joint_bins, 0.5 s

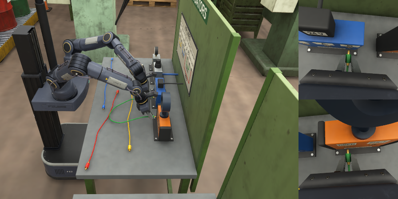R joints 31 40 23 82 -44 35 9, 616 -367 69, 43 1 -90, 1 -100 0, 17. L joints -28 79 29 46 -68 65 63, 618 -179 70, 42 0 -91, -1 -100 0, 17. Torso joints 493. Base. Camera 518 -1434 1027, 6 79 -62, 100 -4 5

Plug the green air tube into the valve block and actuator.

123 139 129 108 130 137 124 0 126 139 129 100 132 133 109 0 128 128 128 128
